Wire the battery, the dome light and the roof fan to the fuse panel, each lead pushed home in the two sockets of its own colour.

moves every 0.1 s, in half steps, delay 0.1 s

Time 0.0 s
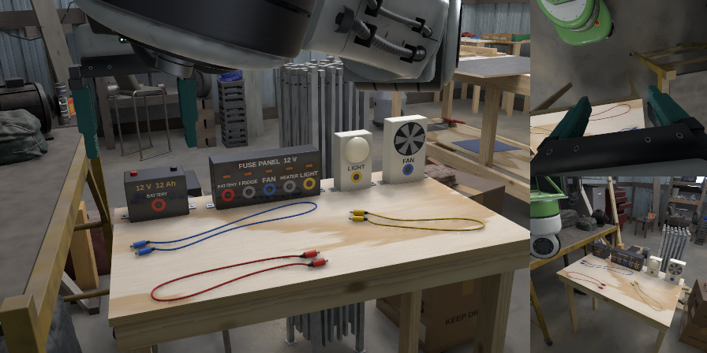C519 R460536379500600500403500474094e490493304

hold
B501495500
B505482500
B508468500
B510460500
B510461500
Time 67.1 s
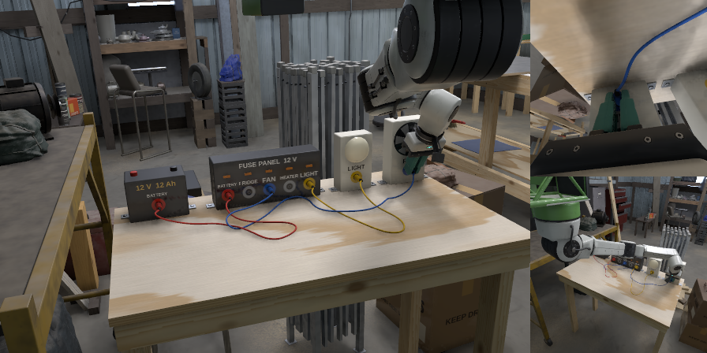C519 R593615575487586549403500474012e552540484

R500496500501502498500e493492505
R501498498e496490505
Re499498502
hold
hold
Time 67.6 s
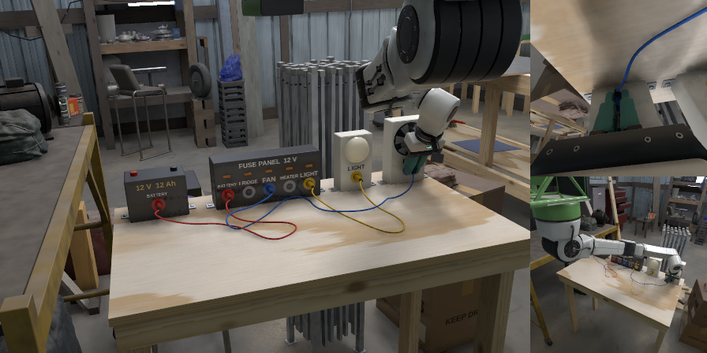C519 R593615575488586549403500475012e551539484

R500498500500500500516
hold
hold
hold
hold
hold
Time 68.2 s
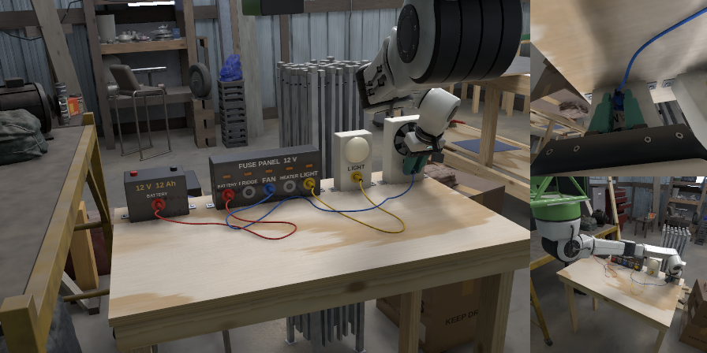C519 R594614575488586549403500475028e551539484

hold
hold
R503482487
R507464474
R506450466500494500500
R509446460500484500540
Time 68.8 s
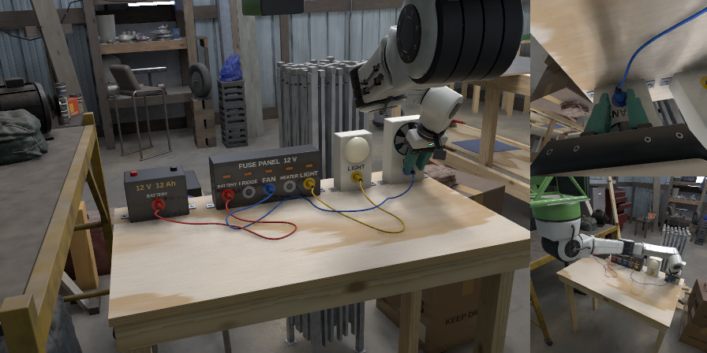C519 R594609571488586549403500475028e545537485

R507436456499468502540
R504426456499452502540
R506418457498444499540e526454512
R505418461498446499540
R502430473499460502540
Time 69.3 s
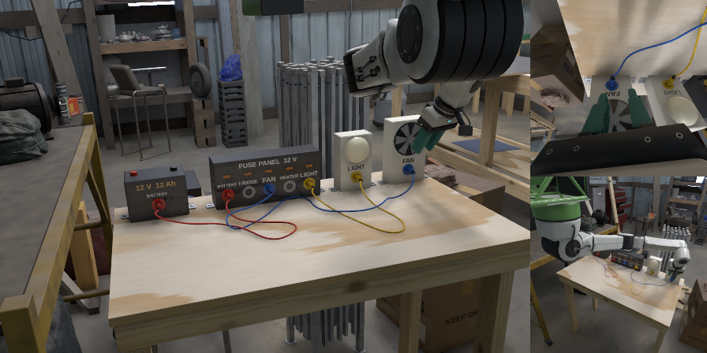C519 R596593561473587542416501446037e546530487

R502450483499474502540
R502474491500488500539
R503490497500496500500
R500498500
hold
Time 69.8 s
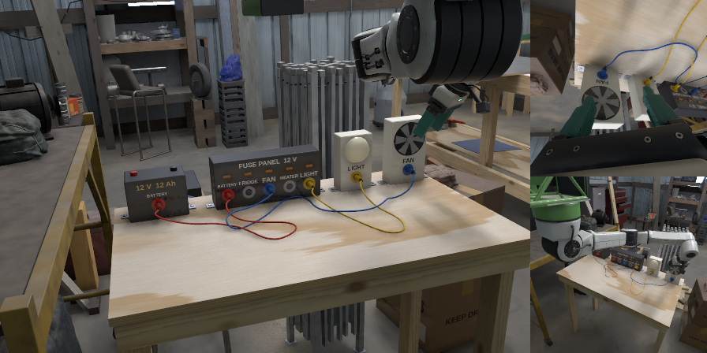C519 R596582557465587535429500429086e550524488

hold
hold
hold
hold
hold
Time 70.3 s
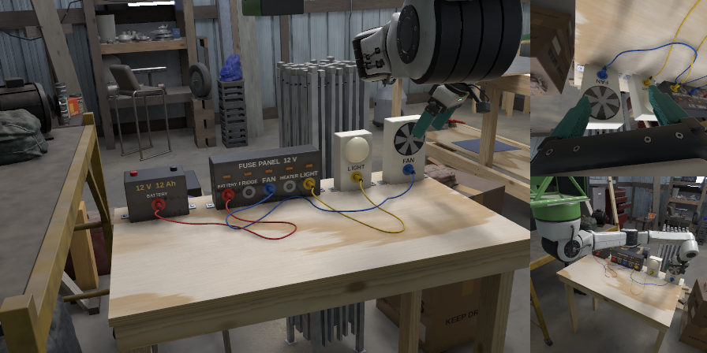C519 R596582557465587535429500429094e550524488

hold
hold
hold
hold
hold
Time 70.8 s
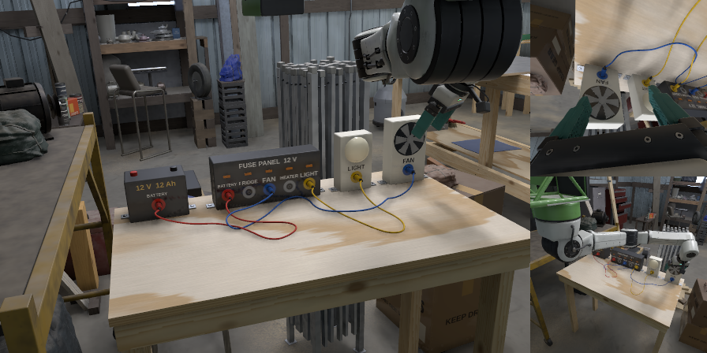C519 R596582557465587535429500429094e550524488

done
